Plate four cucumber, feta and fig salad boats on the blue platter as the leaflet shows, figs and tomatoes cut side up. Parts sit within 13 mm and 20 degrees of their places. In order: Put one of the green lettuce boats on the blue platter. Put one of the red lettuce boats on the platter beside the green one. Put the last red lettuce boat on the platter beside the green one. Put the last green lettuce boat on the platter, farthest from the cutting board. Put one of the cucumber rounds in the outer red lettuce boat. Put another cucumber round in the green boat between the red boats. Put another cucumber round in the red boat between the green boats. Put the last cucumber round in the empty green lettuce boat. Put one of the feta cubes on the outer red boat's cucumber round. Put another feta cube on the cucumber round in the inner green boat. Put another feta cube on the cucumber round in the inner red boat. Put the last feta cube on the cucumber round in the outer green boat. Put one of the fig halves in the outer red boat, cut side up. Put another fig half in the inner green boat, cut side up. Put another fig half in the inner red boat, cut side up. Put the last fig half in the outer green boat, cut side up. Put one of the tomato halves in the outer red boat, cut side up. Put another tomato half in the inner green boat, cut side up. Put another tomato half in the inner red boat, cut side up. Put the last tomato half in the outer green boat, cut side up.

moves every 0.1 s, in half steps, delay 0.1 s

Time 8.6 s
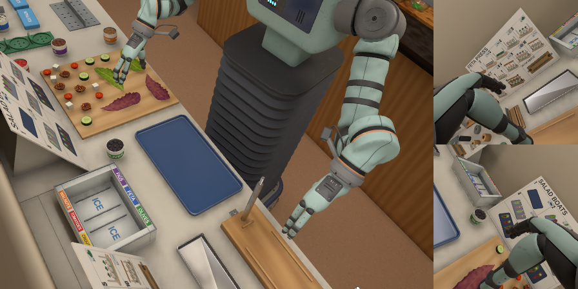C548 R467685468499600496445496417081t513490603i518589604m503590605e487662562 L570652345500600500568500573080t513510603i518411604m503410605e614658404

R443570577501502496500e448400589
R439558590502504498500e459398575
R437544594504506499500e469402561
R441528590504506499500e478412546
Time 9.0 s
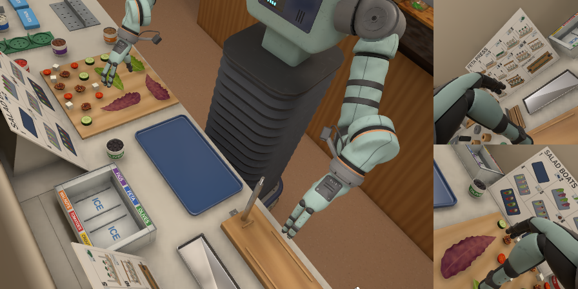C548 R454700485501600498443499418081t513490603i518589604m503590605e478641578 L570652345500600500568500573080t513510603i518411604m503410605e614658404

R449514580502506502500e487426534
R461504564e491442524
R476500542500502502500e494462513
R489498522
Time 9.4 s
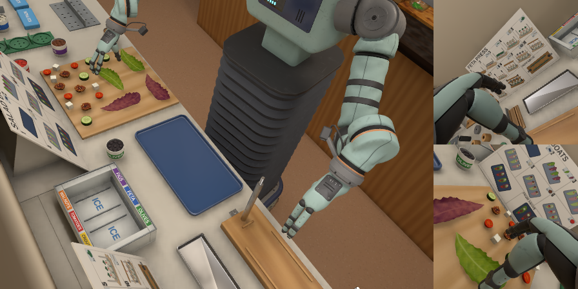C548 R444703500500600500440500420081t513490603i518589604m503590605e476629584 L570652345500600500568500573080t513510603i518411604m503410605e614658404

R499498506502502500500
hold
R502496500500500500500
hold
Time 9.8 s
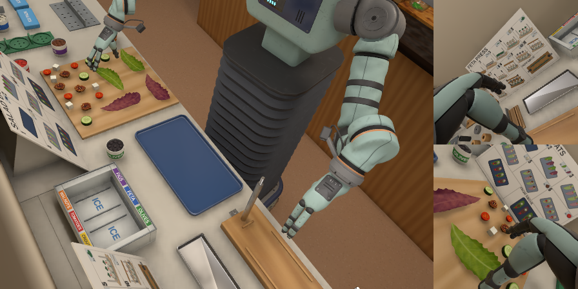C548 R442704502500600500439500421081t513490603i518589604m503590605e476627584 L570652345500600500568500573080t513510603i518411604m503410605e614658404

R504502501t500505501i500495501m500495500
R510512502500502500500t500510501i500490501m500489500
R514522502498504500500t500505501i500496501m500497500
R512536500498504500500t500515502i500491501m500495500
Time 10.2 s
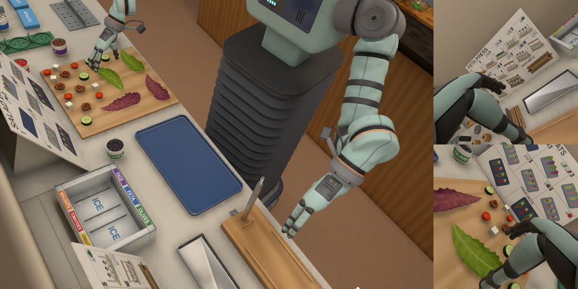C548 R443706503500600500439500421073t513496605i518581606m503582605e477630585 L570652345500600500568500573080t513510603i518411604m503410605e614658404

R506540501500504500500t500503500i500497500m500497500
R502534502t500502499m500495500
R502522502t500501500i500500499m500498500
Rt500517500i500489501m500493500
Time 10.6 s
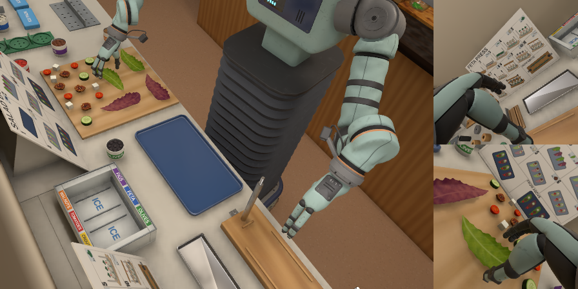C548 R444714503501600500437500422064t513502605i518578606m504579605e479637583 L570652345500600500568500573080t513510603i518411604m503410605e614658404

Rt500499500i500500499m500499500
Ri500502500
Rt500490499i500506499
R502498500t500496499i500502500
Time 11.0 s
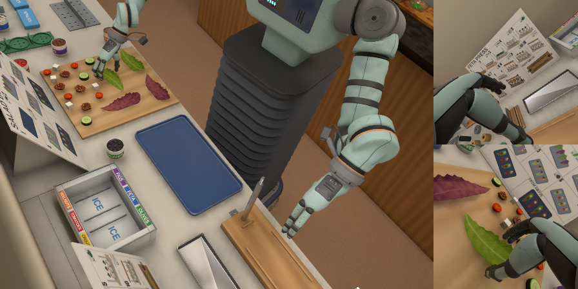C548 R444715503500600500437500422061t513504605i518576606m504577605e479637583 L570652345500600500568500573080t513510603i518411604m503410605e614658404

hold
R500500500
R500504502
R502506502
